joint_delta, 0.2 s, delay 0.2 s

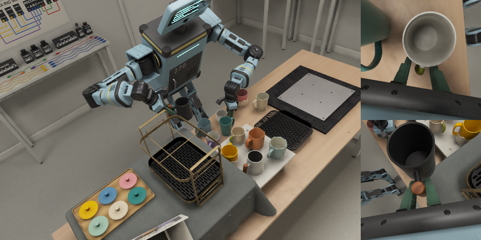R joints 114 89 -75 120 -63 76 -32, 402 -344 354, 24 51 -83, 91 -42 0, 18. L joints 83 24 -87 102 -114 82 -43, 407 46 43, -5 -10 -99, -87 50 -1, 38. Torso joints 447. Base. Camera 1270 -823 1237, -62 37 -69, 63 76 -16

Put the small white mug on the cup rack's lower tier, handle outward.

R500500500500501499500482 L489518520492532472463500 B500500500
